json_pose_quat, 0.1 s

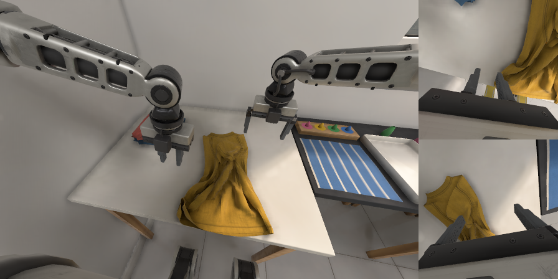R 502 -110 122, 5 0 -100, -11 -99 0, 110. L 341 160 122, -4 12 -99, -2 -99 -12, 35. Base. Camera 120 14 438, 70 12 -70, 17 -99 0
{"right": {"position": [0.502, -0.110, 0.122], "rotation": [0.001, 0.998, -0.056, 0.026], "gripper": 0.110}, "left": {"position": [0.341, 0.160, 0.122], "rotation": [0.060, -0.998, 0.008, 0.023], "gripper": 0.035}, "base": [0.000, 0.000, 0.000]}

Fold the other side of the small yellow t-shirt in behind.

{"right": {"position": [0.503, -0.110, 0.122]}, "left": {"position": [0.341, 0.160, 0.121]}, "base": [0.010, 0.000, 0.000]}
